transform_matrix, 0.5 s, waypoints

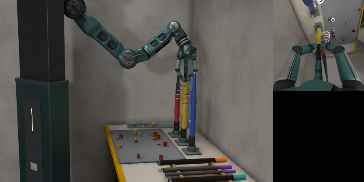R 398 -422 325, 0 0 -100, -3 100 0, 11, tips 0 -13 152, 12 7 152, -12 7 152. Base. Camera -1062 -1232 548, 79 59 -17, 61 -80 1
matrix: -1.000 -0.027 0.001 0.398 -0.027 1.000 0.001 -0.422 -0.001 0.001 -1.000 0.325; gripper: 0.011; thumb: 0.000 -0.013 0.152; index: 0.012 0.007 0.152; middle: -0.012 0.007 0.152
base: 0.000 0.000 0.000

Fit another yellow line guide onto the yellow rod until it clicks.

matrix: -1.000 -0.024 0.004 0.398 -0.024 1.000 0.000 -0.422 -0.004 0.000 -1.000 0.316; gripper: 0.000; thumb: 0.000 -0.010 0.152; index: 0.008 0.004 0.151; middle: -0.008 0.004 0.151
base: 0.000 0.000 -0.001
